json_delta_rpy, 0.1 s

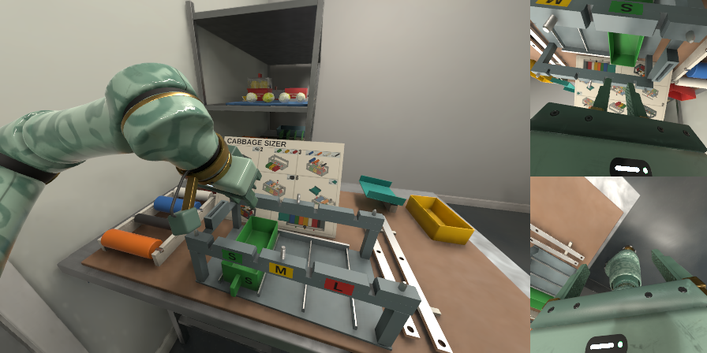R 452 -331 232, 0 0 -100, -50 -87 0, 110. L 490 202 208, 60 -3 -80, 4 100 -1, 26. Base. Head 25 25. Camera 240 39 395, 82 38 -42, 42 -91 0

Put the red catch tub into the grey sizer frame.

{"base": {"forward": 10.4, "left": 7.0, "turn_left": -0.7}}
